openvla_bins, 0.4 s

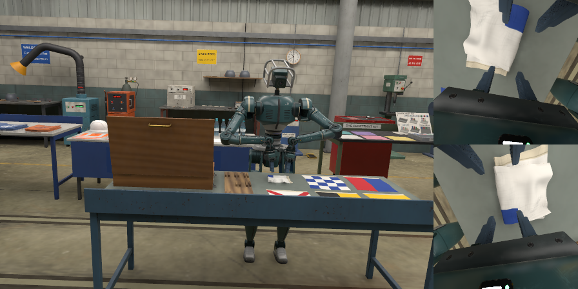R 386 177 2255, 11 99 9, -1 9 -100, 46. L 485 181 2247, -18 98 7, 0 -7 100, 46. Base. Camera 663, 3 -98 -20

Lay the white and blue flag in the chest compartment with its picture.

128 126 127 148 128 128 108 128 126 127 148 130 128 107 128 128 128
